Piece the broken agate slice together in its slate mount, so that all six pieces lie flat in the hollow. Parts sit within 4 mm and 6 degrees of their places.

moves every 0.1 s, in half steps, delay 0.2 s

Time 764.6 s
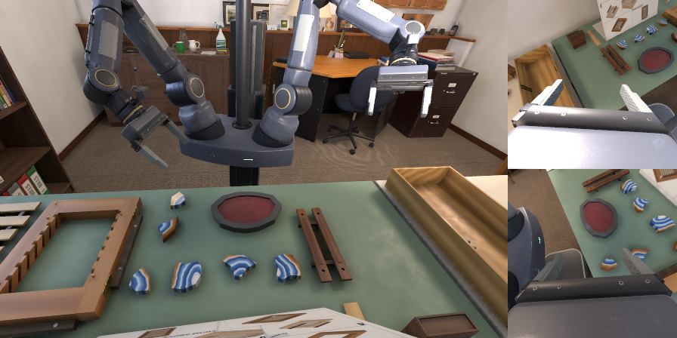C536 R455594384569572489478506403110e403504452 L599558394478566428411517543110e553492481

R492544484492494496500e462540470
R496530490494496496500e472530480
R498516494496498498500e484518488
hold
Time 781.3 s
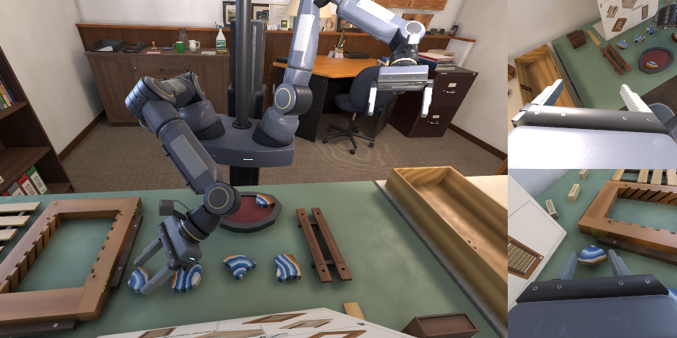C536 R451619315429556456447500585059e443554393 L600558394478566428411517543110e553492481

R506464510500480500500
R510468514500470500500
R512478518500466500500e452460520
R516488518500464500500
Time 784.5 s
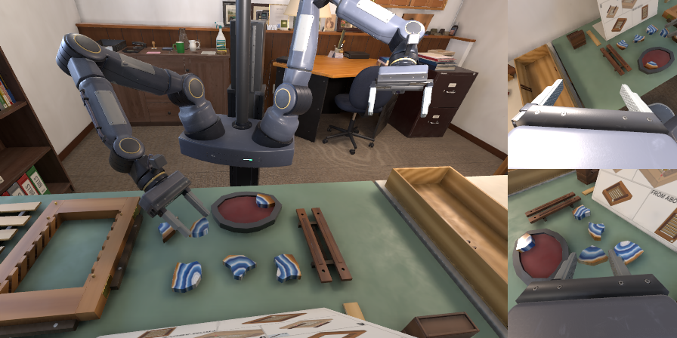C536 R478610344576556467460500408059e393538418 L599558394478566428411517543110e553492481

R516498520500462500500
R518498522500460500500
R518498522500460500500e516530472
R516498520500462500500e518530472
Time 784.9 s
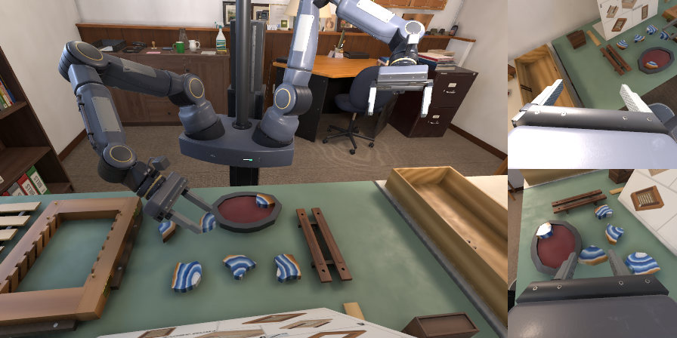C536 R481610348582556490488500401059e396542413 L599558394478566428411517543110e553492481

R516498520500460498500
R516500520500460498500
R516500522500462500500
R514498522500462500500
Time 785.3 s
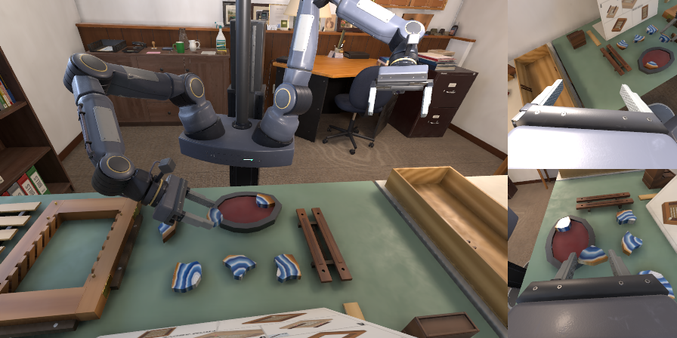C536 R485610352582555514517500401059e401548407 L599558394478566428411517543110e553492481

R516498522500460500500
R516498520500460500500
R516498520498462500500
R514498522500462500500
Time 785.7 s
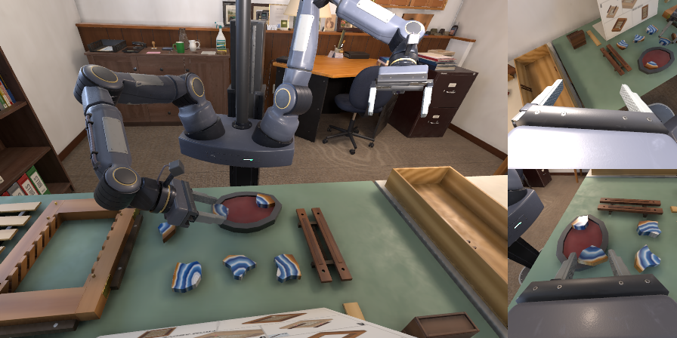C536 R488610356574556537544500410059e411552401 L600558394478566428411517543110e553492481

R514500522500460500500
R516500520500460500500
R514502518500466500500
R512504516500472500500
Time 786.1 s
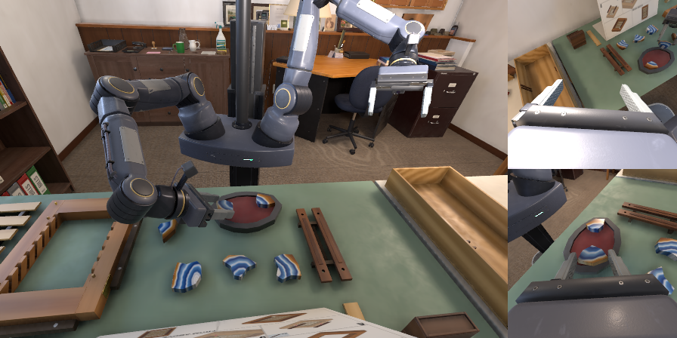C536 R491611360561556556568500427059e423557395 L600558394478566428411517543110e553492481

R506506512500480500500
R502506508500488500500
R500506504
R500506502
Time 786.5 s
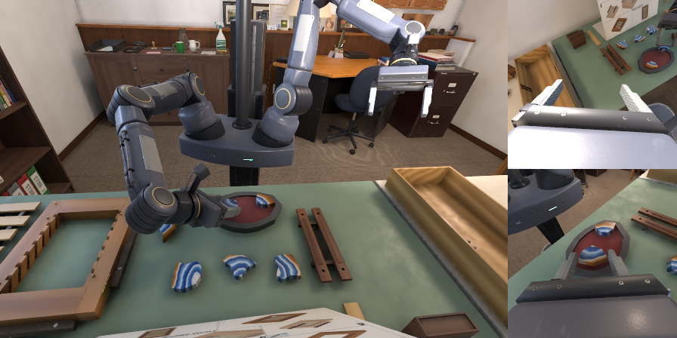C536 R493612362551556565579500438059e431561393 L600558394478566428411517543110e553492481

hold
hold
hold
hold
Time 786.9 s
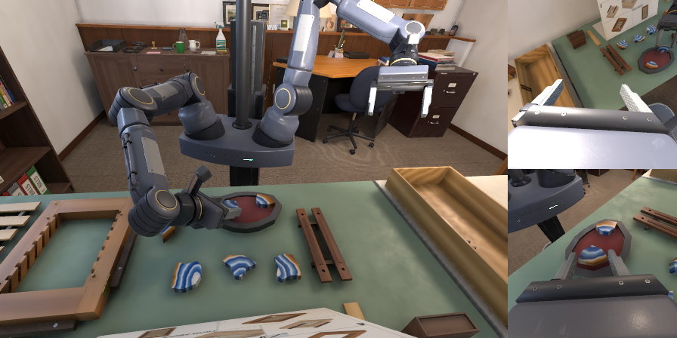C536 R493613362551556565579500438059e431561393 L600558394478566428411517543110e553492481

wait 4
R498500500
R496504500
R498508502
R498510502
R498512502
R498514502
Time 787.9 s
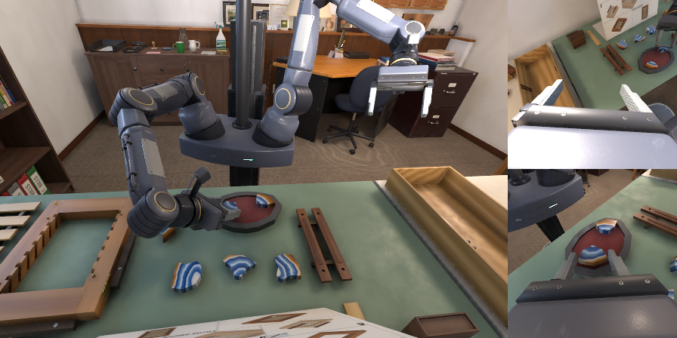C536 R493614362551556565579500438059e431562393 L600558394478566428411517543110e553492481

R500514502
R500510502
R498506500
R496504500
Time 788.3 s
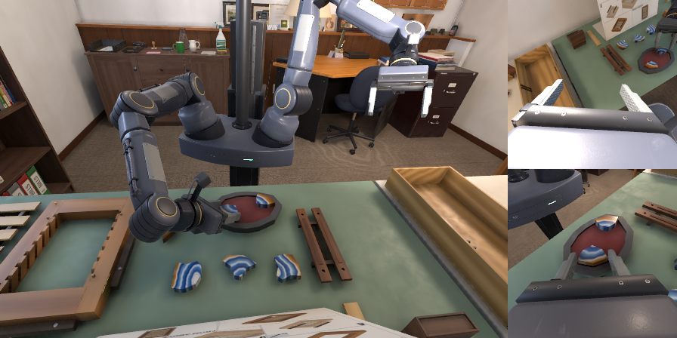C536 R493617362551556565579500438059e431564392 L600558394478566428411517543110e553492481

R498504500
hold
R498500502
R498500502
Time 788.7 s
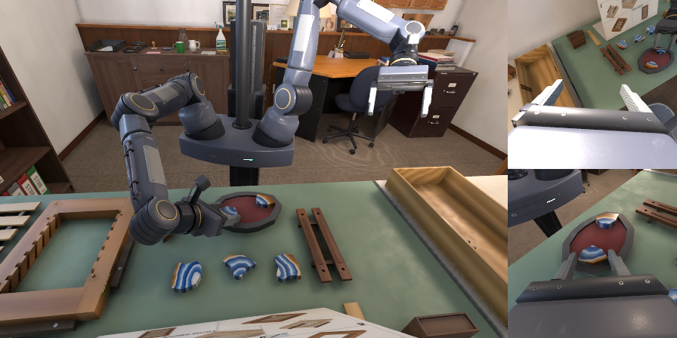C536 R493619362551556565579500438059e432565392 L600558394478566428411517543110e553492481

hold
hold
R500500502500500500513
hold
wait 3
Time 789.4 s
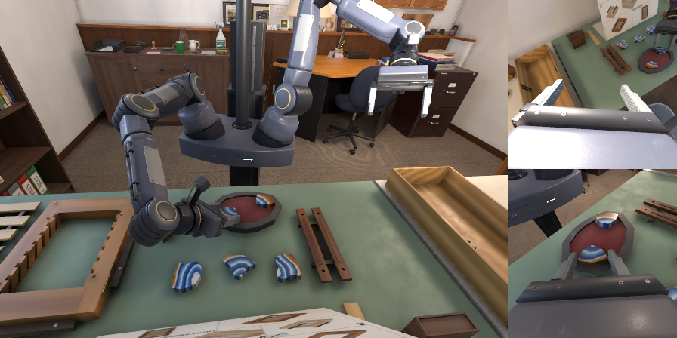C536 R493619362551556565579500438071e432565392 L600558394478566428411517543110e553492481

hold
hold
R498498502
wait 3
R500490502 L492500500500500500460
R500480502 L482504498500498500460
R498466504 L460514492500496502460
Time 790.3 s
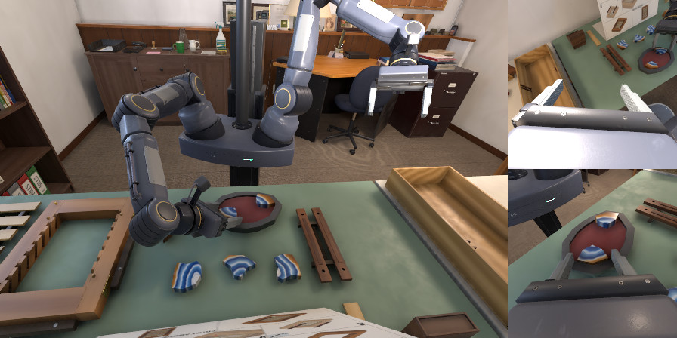C536 R492619362551556565579500438072e432565392 L600558394478566428411517543110e553492481

R494456504 L436524484500494502500
R482446508498504500500e468464512 L416530477498492502500
R466440516500510500500e442454520 L404534475498490504463
R442440524500516500500e414444535 L398534473500490504500
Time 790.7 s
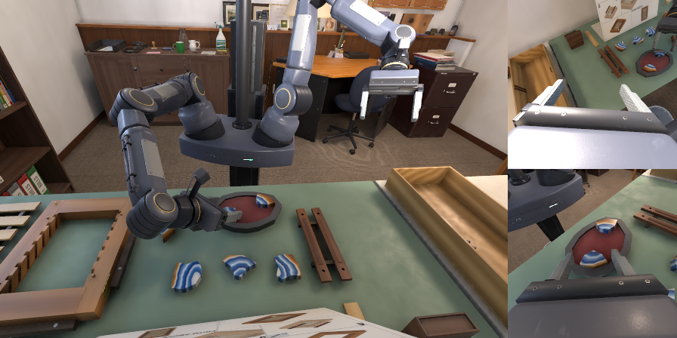C536 R492612362551556565579500438072e429559394 L590562391480566427410516540093e549493486

R426446531500520500500 L400534471500490504500
R416454535500524500500 L398536471498490504500
R412462537500526500500 L398536473498490504500
R412478535500526498500 L400536473498492504500
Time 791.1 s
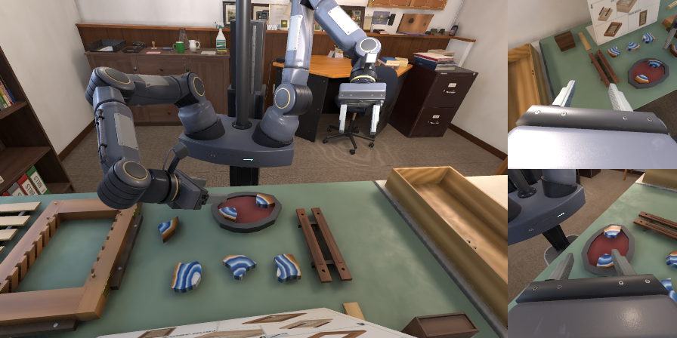C536 R479600367559556558570500429072e409546404 L568570385484565426406514532064e547495490

R414490535500524498500 L402536473498492504500
R412498535500524500500 L400538471498490506500
R412498537500524500500e437472576 L400538471498490506500
R414498535500524500500e445476576 L402536471498490504500
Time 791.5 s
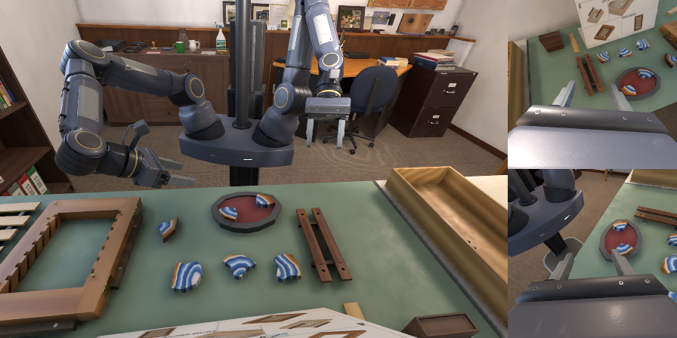C536 R461596375569556545555499417072e393536419 L547578379488564424404512526064e557494484

R418498533502524500500e457476572 L406532471498490504500
R418500533502524500500e465476570 L406532473498490504500
R416500535500524500500e471478570 L404532471498492504500e532546298
R414500535500524500500e475480570 L404534471498490504500
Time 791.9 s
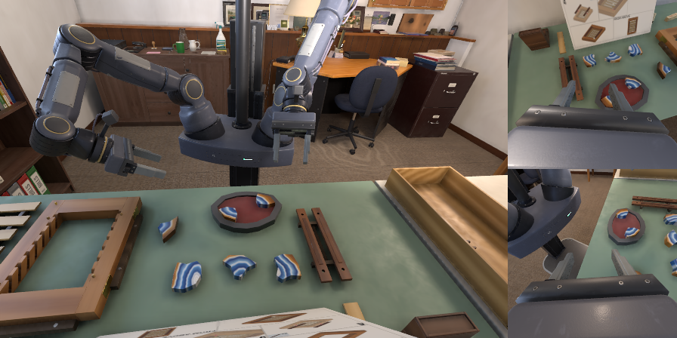C536 R442596382577556532539499408072e383531435 L527587373491563423402509518064e574496451

R416502535500524500500 L404536471496490504500
R412504537500524500500 L400538471496490504500
R414504537500524500500 L402538471498490504500
R420506533500522500500 L400538473498490504500
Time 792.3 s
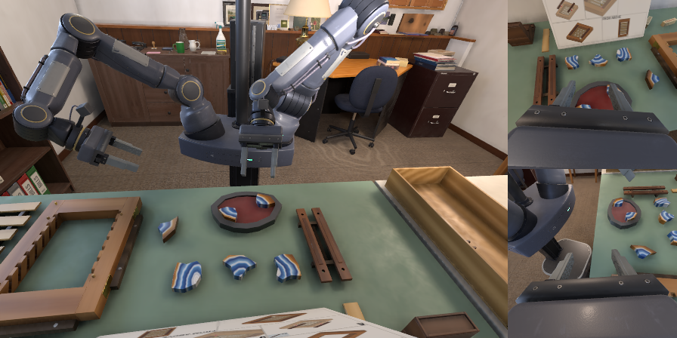C536 R424596389581556517521499402072e378527450 L506594366495562421401506511064e566509414

R434506528500518500500 L404538473498490504500
R454506520500514500500 L404538471498490504500
R476504512 L406536471498490504500
R492502506 L404536471496490504500
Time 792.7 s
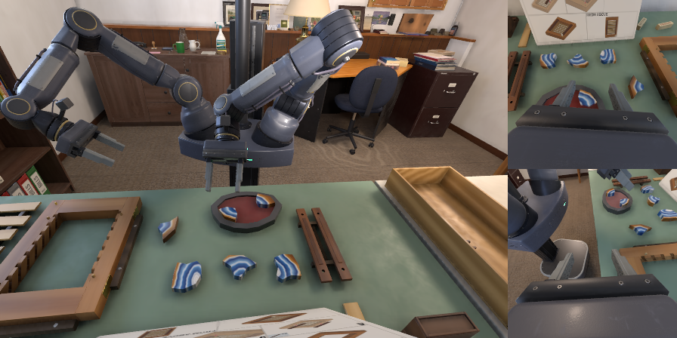C536 R408598395583556504506499400072e377525458 L484603360500561421400504503064e544522396

L404534473496492504500
R504498502500502500500 L412532475498492504500
L424528477498494504500e430554489
L448518484498496502500
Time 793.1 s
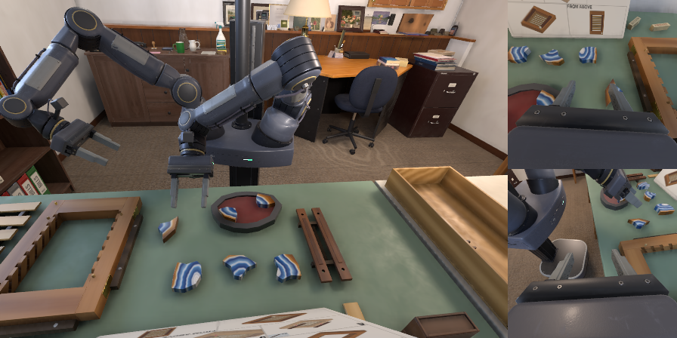C536 R405599396583555503504499400072e377525459 L463611354504559420400501496064e523534391

L474508492
L490500498
hold
L502498500
